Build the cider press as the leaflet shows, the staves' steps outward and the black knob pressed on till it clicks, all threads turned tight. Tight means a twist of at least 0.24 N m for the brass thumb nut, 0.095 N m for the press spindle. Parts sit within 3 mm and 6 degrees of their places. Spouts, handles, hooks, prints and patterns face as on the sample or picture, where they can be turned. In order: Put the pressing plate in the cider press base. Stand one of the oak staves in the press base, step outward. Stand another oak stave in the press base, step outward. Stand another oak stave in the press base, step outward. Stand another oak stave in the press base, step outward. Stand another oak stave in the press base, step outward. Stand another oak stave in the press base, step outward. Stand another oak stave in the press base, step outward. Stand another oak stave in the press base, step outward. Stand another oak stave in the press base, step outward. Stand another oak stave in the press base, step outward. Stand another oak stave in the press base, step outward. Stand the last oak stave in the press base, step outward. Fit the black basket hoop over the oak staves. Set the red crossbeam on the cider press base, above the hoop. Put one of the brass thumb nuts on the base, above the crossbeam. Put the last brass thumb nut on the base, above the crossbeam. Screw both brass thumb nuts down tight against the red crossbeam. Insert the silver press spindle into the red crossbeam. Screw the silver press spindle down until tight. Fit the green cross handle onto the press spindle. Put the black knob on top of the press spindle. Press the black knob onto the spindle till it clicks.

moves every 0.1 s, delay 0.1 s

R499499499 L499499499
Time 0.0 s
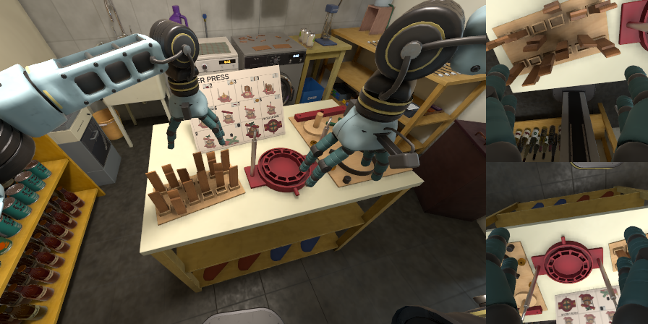C547 R546568308500600500401500489112t519434631i519566631m481566631r481434631e600499255 L468579346500600500599500511112t519566631i519434631m481434631r481566631e416534290 E494548

L493499495500499500500
L482499488500498500500
L466499478500495500500
R499500498 L450498469500493500500
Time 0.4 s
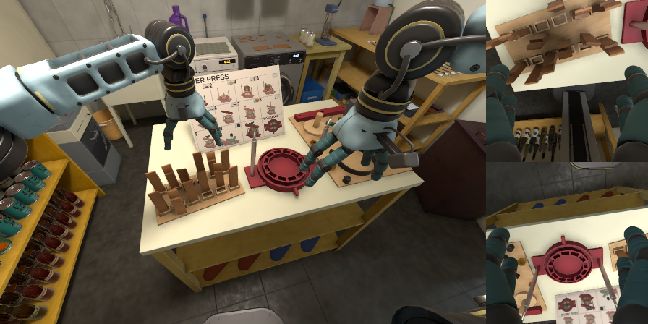C547 R546568308500600500401500489112t519434631i519566631m481566631r481434631e600499255 L465579344500600500599500512112t519566631i519434631m481434631r481566631e414534289 E494548

L439497462500492500500
L433497459500491500500
L431497457499491500500
L430497457499490500500
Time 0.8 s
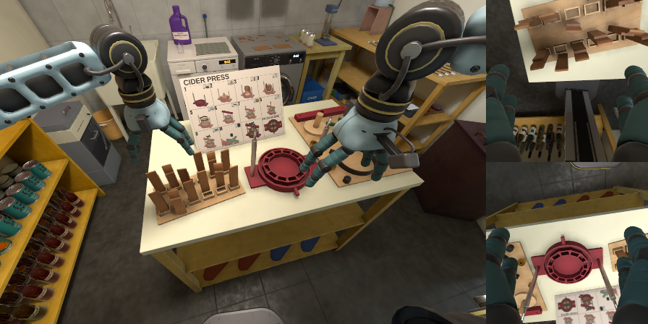C547 R546568308500600500401500489112t519434631i519566631m481566631r481434631e601499256 L446578333500600501598500521112t519566631i519434631m481434631r481566631e396535279 E494548

L431497457499490500500
L433497458499491500500
L441498463499492501500
L453498471499494501500
